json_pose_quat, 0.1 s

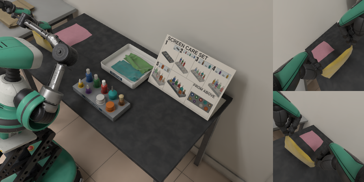R 483 203 175, 4 9 -99, 99 14 6, 0, tips 14 41 126, 21 49 125, 3 49 126, -12 47 122, -28 49 109. L 497 363 173, 2 -10 -99, -97 25 -5, 0, tips 15 -42 125, 22 -51 126, 4 -49 126, -13 -46 122, -28 -49 109. Base. Camera -169 -1016 1124, 52 41 -75, 63 -78 1
{"right": {"position": [0.483, 0.203, 0.175], "rotation": [0.013, -0.654, -0.755, -0.049], "gripper": 0.000, "thumb": [0.014, 0.041, 0.126], "index": [0.021, 0.049, 0.125], "middle": [0.003, 0.049, 0.126], "ring": [-0.012, 0.047, 0.122], "little": [-0.028, 0.049, 0.109]}, "left": {"position": [0.497, 0.363, 0.173], "rotation": [0.020, 0.609, -0.792, 0.046], "gripper": 0.000, "thumb": [0.015, -0.042, 0.125], "index": [0.022, -0.051, 0.126], "middle": [0.004, -0.049, 0.126], "ring": [-0.013, -0.046, 0.122], "little": [-0.028, -0.049, 0.109]}, "base": [0.000, 0.000, 0.000]}

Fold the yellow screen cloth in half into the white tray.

{"right": {"position": [0.503, 0.191, 0.192], "rotation": [0.003, -0.653, -0.755, -0.056], "thumb": [0.016, 0.056, 0.120], "index": [0.020, 0.041, 0.123], "middle": [0.004, 0.045, 0.124]}, "left": {"position": [0.516, 0.351, 0.191], "rotation": [0.012, 0.608, -0.792, 0.054], "thumb": [0.016, -0.055, 0.120], "index": [0.020, -0.041, 0.122], "middle": [0.005, -0.046, 0.124]}}
